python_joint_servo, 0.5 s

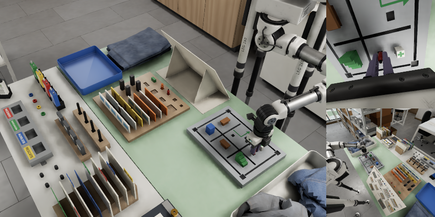R joints -85 93 104 118 -86 -76 72, 615 194 55, 0 0 -100, -96 27 0, 11. Torso joints 679. Base. Camera 1493 402 1138, -54 -45 -71, -64 77 0
arm.servo_j([-1.486, 1.623, 1.823, 2.063, -1.498, -1.322, 1.262])
arm.gripper.move(0.011)
torso.move(0.679)
base.move(0.000, 0.000, 0.000)

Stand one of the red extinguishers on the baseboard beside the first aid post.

arm.servo_j([-1.483, 1.611, 1.837, 2.059, -1.482, -1.314, 1.260])
arm.gripper.move(0.000)
